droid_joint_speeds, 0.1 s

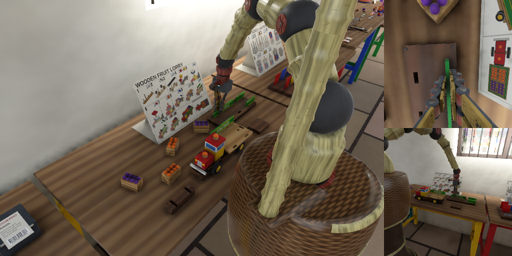R joints 21 52 29 64 0 34 52, 669 -245 54, 1 0 -100, 96 28 1, 6. Torso joints 387. Base. Camera -237 570 871, 64 -46 -62, -55 -83 4

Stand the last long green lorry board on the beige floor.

[0.00, -0.12, 0.00, 0.08, 0.00, 0.04, 0.00, 1.00, 0.000, 0.000, 0.000, 0.00]
